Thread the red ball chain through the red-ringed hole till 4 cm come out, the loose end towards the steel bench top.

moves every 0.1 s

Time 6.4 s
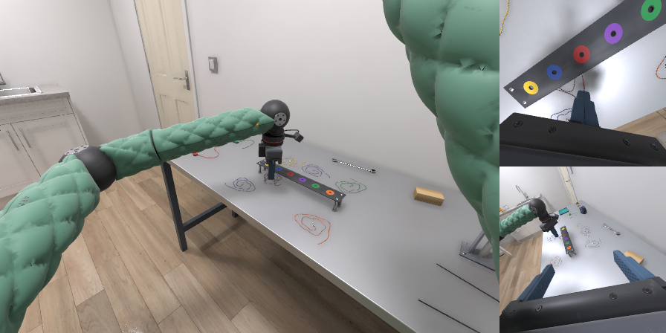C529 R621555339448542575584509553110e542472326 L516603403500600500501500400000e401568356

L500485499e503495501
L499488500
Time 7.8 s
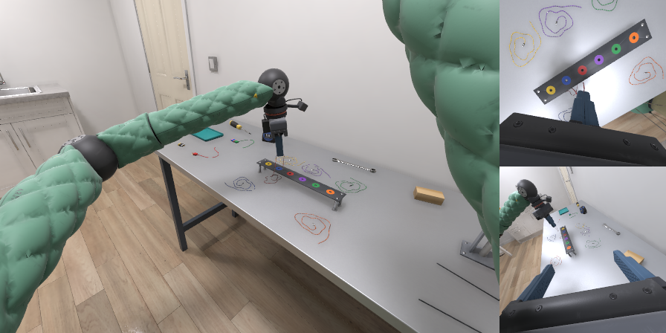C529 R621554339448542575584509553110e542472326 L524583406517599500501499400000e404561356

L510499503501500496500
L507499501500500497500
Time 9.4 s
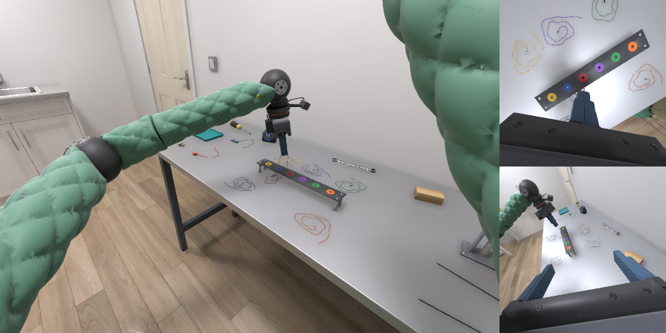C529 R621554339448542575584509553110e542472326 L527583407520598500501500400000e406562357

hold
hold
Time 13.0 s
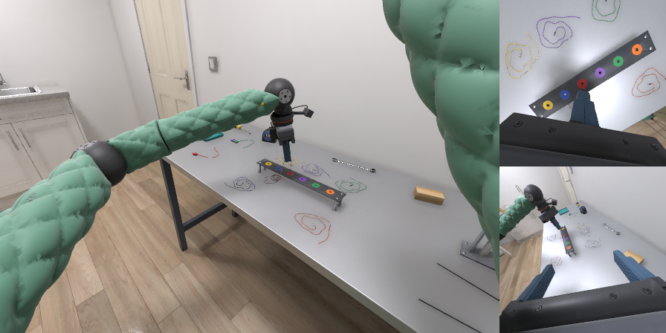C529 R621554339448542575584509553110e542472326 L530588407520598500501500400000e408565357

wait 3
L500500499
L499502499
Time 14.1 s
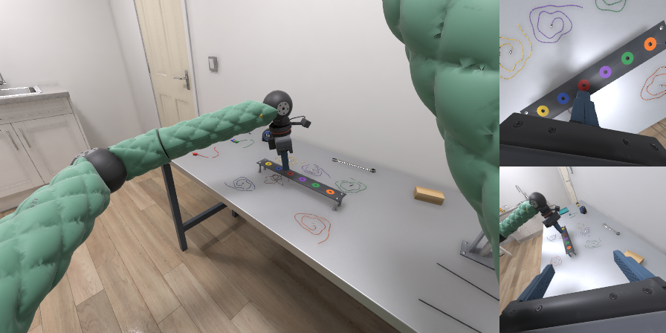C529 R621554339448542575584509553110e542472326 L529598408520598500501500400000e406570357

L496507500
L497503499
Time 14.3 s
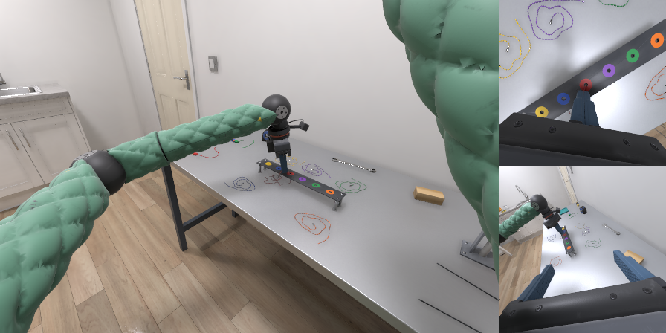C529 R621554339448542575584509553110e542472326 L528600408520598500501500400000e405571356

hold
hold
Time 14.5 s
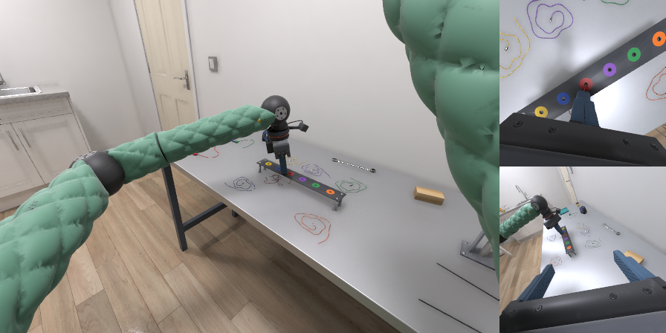C529 R621554339448542575584509553110e542472326 L528600408520598500501500400000e405572356

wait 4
L499498499500500499530
hold
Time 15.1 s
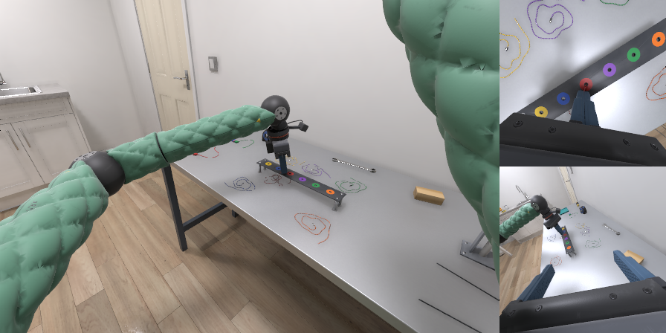C529 R621554339448542575584509553110e542472326 L528600408521598500501500400000e405572356

L499498499500500500500
hold
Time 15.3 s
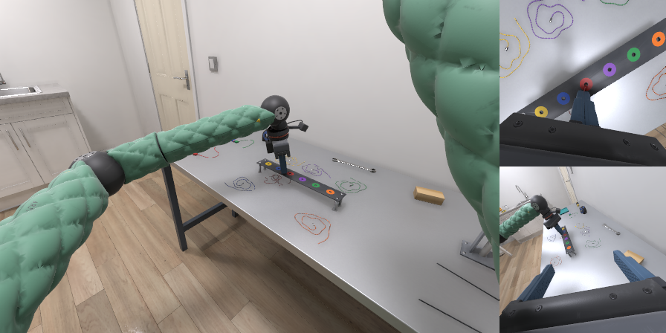C529 R621554339448542575584509553110e542472326 L528600408520598500501500400000e405572356

hold
hold
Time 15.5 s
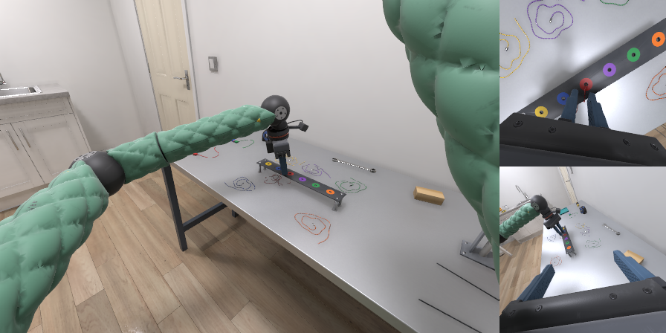C529 R621554339448542575584509553110e542472326 L528600408520598500501500400029e405572356

L499499499
hold
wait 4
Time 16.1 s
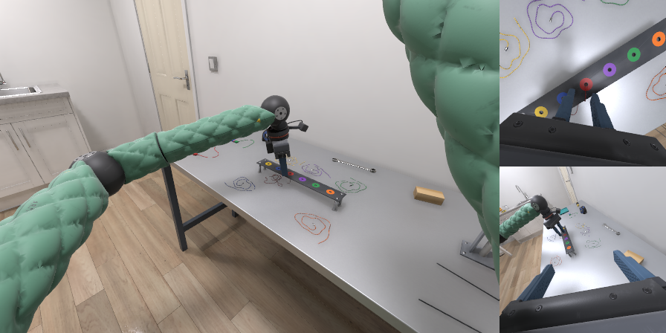C529 R621554339448542575584509553110e542472326 L528600408520598500501500400030e405572356

L498492497
L497484495
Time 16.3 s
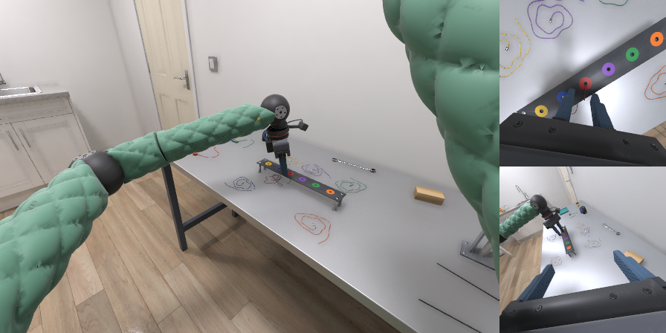C529 R621554339448542575584509553110e542472326 L528599407520598500501500400030e405571356

L495469490
L493456485
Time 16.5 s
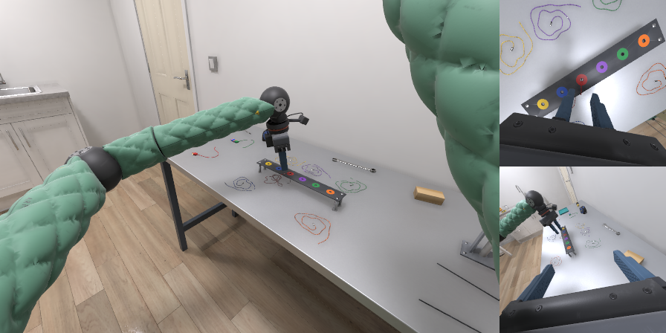C529 R621554339448542575584509553110e542472326 L527594406520598500501500400030e404569356

L491449483
L491452483
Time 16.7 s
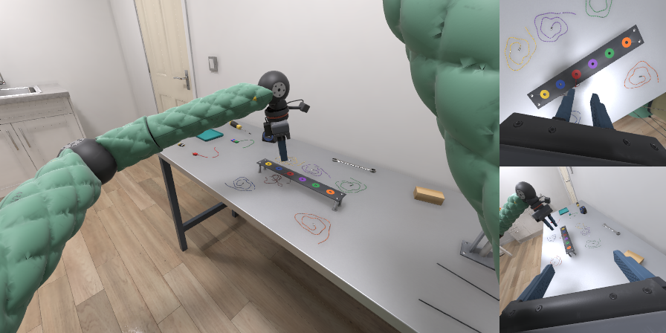C529 R621554339448542575584509553110e542472326 L525580401520598500501500400030e402563356

L493464488
L496480493
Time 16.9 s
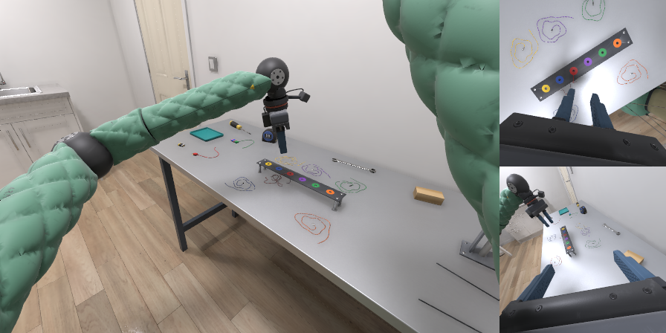C529 R621554339448542575584509553110e542472326 L524574399520598500501500400030e402559356

L498490497
hold
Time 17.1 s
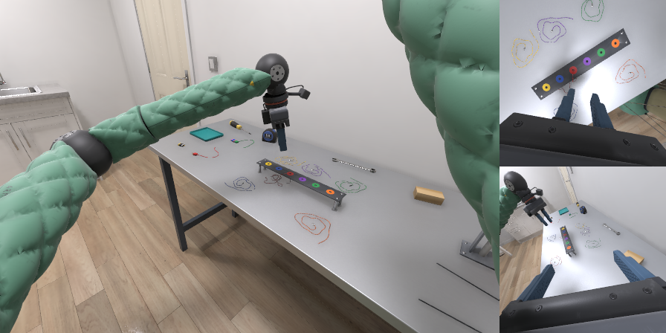C529 R621554339448542574584509553110e542472326 L524573399520598500501500400030e401558356

hold
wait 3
L500499498
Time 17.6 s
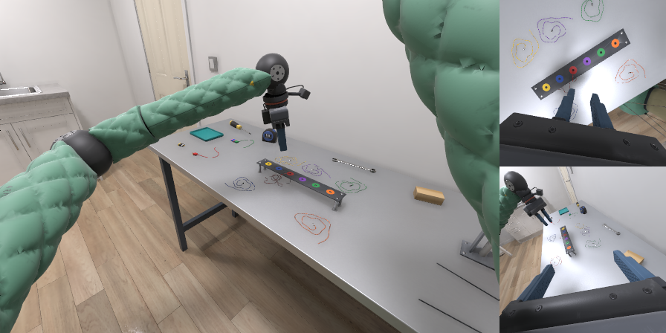C529 R621554339448542575584509553110e542472326 L524573399520598500501500400030e401558356

hold
hold
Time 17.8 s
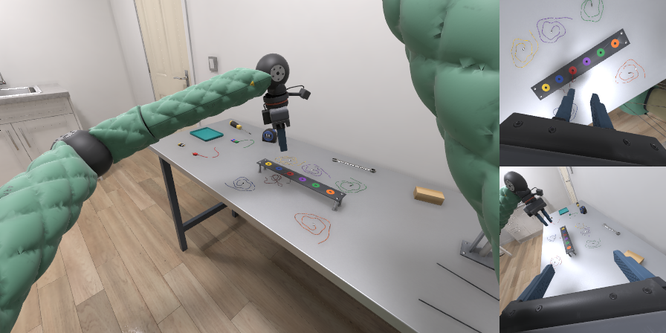C529 R621554339448542575584509553110e542472326 L524573399520598500501500400030e402558356

hold
hold
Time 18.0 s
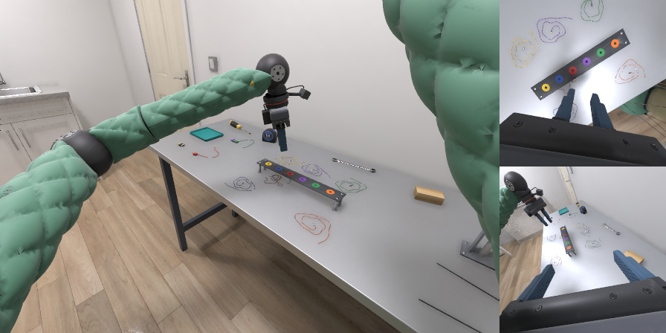C529 R621554339448542575584509553110e542472326 L524573399520598500501500400030e402558356

hold
hold
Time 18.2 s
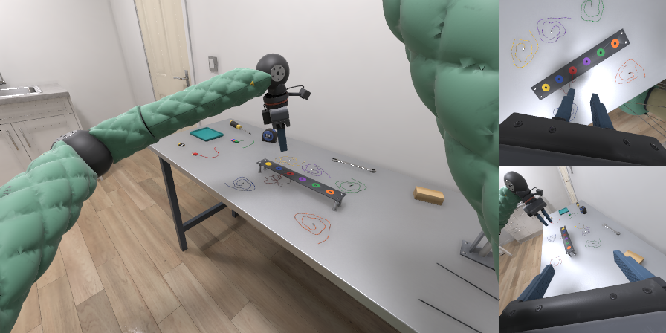C529 R621554339448542575584509553110e542472326 L524573399520598500501500400030e402558356

hold
hold
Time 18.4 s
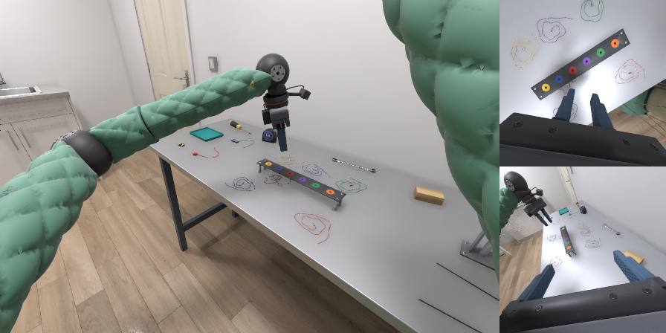C529 R621554339448542575584509553110e542472326 L524573399520598500501500400030e402558356

done
